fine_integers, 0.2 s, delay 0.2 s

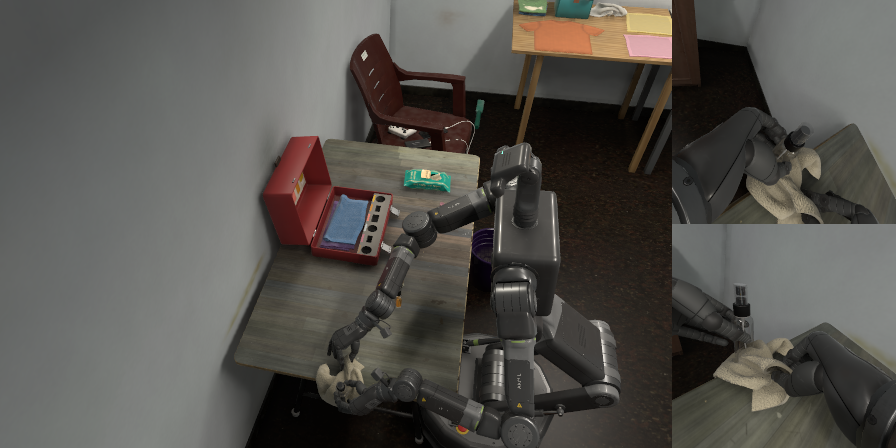R 491 301 748, 2 33 -94, 86 48 19, 0, tips 23 41 124, 22 56 127, 5 42 123, -12 47 121, -27 85 110. L 477 400 769, 77 -49 -41, -32 -85 42, 27, tips 6 -26 123, 20 -65 125, 4 -70 126, -13 -68 122, -27 -64 109. Base. Camera 247 1167 2257, 19 -68 -71, -97 -24 -4
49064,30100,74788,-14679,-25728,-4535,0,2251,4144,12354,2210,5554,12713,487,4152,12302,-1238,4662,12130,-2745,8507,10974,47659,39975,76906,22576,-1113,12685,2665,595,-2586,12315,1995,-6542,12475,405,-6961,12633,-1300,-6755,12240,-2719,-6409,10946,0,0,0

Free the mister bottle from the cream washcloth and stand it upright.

49205,29976,74584,-14752,-25716,-4505,0,2106,8004,9868,1772,2321,11082,508,3458,11851,-1241,4673,12137,-2745,8511,10973,47705,40119,77906,22607,-1133,12708,1148,1155,-6705,10449,1985,-4237,11576,437,-5462,12065,-1277,-6317,12152,-2707,-6484,10947,-1,4,-1
